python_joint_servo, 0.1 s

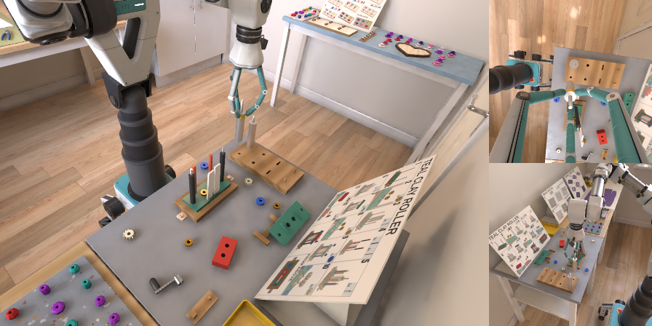R joints 122 14 -102 119 112 -73 121, 428 92 190, 1 1 -100, 93 -37 0, 20, tips 0 -17 199, 14 8 200, -14 8 199. Torso joints 307. Base. Camera 835 -450 637, -41 60 -69, 76 64 10
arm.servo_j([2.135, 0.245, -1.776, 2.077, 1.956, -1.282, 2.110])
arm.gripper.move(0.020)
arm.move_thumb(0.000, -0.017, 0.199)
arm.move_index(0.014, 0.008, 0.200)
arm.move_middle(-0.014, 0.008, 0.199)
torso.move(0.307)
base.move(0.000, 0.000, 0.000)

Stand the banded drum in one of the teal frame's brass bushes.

arm.servo_j([2.188, 0.378, -1.709, 2.131, 2.038, -1.372, 1.934])
arm.gripper.move(0.005)
arm.move_thumb(0.000, -0.010, 0.197)
arm.move_index(0.004, 0.002, 0.196)
arm.move_middle(-0.003, 0.002, 0.195)
